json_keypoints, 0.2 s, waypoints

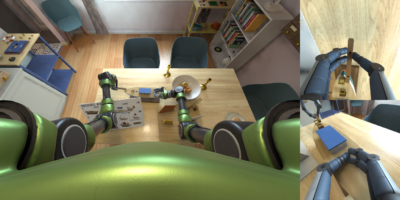R 556 -49 893, 55 67 -49, 77 -64 0, 0, tips 0 -8 144, 12 4 146, -12 -1 141. L 601 332 887, -9 1 -100, 99 -14 -9, 6, tips 0 11 145, 12 -12 146, -12 -12 146. Base. Head 0 66. Camera 91 3 1732, 41 0 -91, 0 -100 0
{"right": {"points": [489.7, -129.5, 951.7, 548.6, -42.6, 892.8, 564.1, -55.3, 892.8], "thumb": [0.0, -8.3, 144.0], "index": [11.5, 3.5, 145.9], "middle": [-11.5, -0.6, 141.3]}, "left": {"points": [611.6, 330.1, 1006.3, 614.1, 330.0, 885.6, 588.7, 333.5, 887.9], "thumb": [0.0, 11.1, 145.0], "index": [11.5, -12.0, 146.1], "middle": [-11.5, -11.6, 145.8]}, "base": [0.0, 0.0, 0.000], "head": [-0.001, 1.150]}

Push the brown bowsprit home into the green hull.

{"right": {"points": [487.7, -131.8, 944.1, 546.0, -45.6, 883.4, 561.4, -58.4, 883.4], "thumb": [0.0, -6.6, 143.8], "index": [11.5, 3.7, 145.7], "middle": [-11.5, 8.7, 145.8]}, "left": {"points": [614.2, 337.5, 1005.7, 613.7, 337.8, 885.3, 594.0, 340.6, 887.0], "thumb": [0.0, -19.4, 126.3], "index": [11.5, 13.9, 132.1], "middle": [-11.5, 14.0, 132.3]}, "base": [-0.1, -0.1, 0.000]}
